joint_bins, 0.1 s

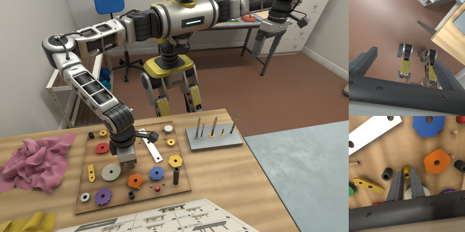R joints 91 77 -106 93 -91 74 -57, 405 -452 36, 0 0 -100, 95 -30 0, 14. L joints 111 49 -87 116 111 -100 69, 362 178 256, 0 0 -100, 0 -100 0, 110. Torso joints 356. Base. Camera 741 -510 571, -59 40 -71, 54 84 2

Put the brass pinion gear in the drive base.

131 127 131 132 128 134 133 0 128 128 128 128 128 128 128 255 128 128 128 128
